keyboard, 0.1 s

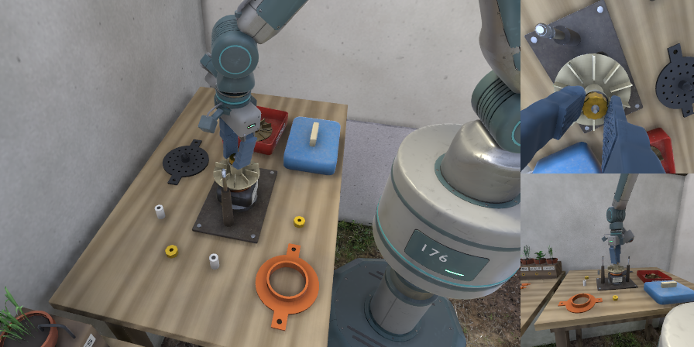R -60 479 563, -8 99 11, -60 -14 79, 26. Base. Camera 620, 0 69 72, 100 0 0

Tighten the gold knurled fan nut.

> e3 x25
